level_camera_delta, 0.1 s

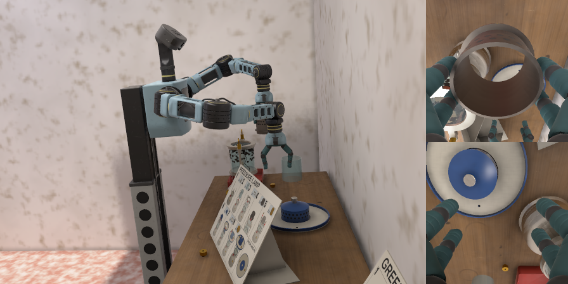R 220 439 1485, 1 100 0, -99 1 14, 77, tips 18 -46 131, 19 47 131, -19 47 131, -19 -48 131. L 217 301 1762, -1 100 -1, 99 1 -14, 76, tips 19 46 131, 19 -47 131, -19 -46 131, -19 46 131. Base. Camera 1414, -2 21 98, 100 9 0

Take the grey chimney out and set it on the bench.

R468430508500500502479t500512500i500489500m500488500r500512500 L502567503500500499485t500485499i500523499m500522499r500479499 B500500500
